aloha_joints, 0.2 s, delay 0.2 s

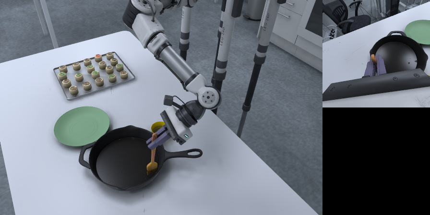R joints -26 100 -115 84 -123 95 -56, 670 484 924, 79 -15 -59, -18 -98 0, 7. Torso joints 663. Base. Camera 923 977 1590, -37 -63 -68, -87 50 0
[-0.454, 1.745, -2.006, 1.466, -2.150, 1.653, -0.983, 0.06, 0.663, 0.000, 0.000, 0.000]

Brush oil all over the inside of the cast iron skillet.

[-0.355, 1.786, -1.975, 1.767, -2.108, 1.747, -0.814, 0.00, 0.663, 0.000, 0.000, -0.001]
